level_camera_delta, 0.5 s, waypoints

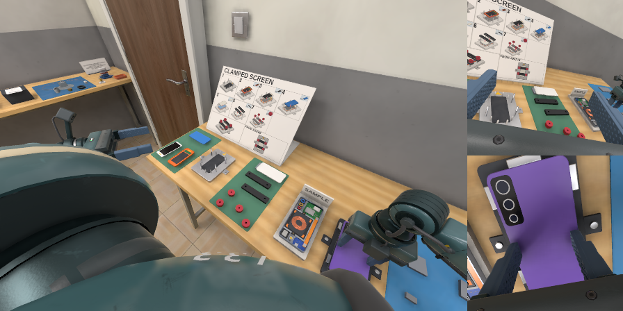R 322 477 141, 0 100 0, 77 0 -64, 59. L -234 264 345, 89 7 45, 46 -17 -87, 110. Base. Camera 513, 0 68 73, 100 0 0

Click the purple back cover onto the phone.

R500500500500500500488 B500500500
